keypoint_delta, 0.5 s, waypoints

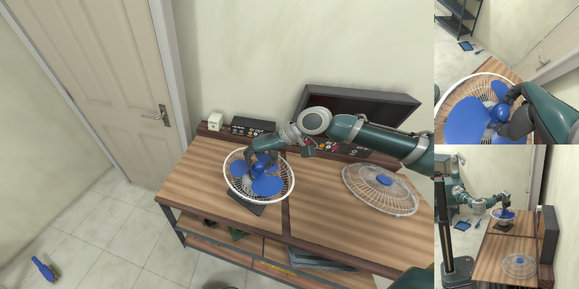R 149 401 341, 0 100 0, -95 0 30, 46, tips 15 16 125, 24 77 125, 7 78 126, -10 40 66, -21 39 59. Base. Camera 593, 0 67 74, 100 0 0

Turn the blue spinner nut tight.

R500501499487501561511500435t500500500i500500500m500500500r500500499l500500500
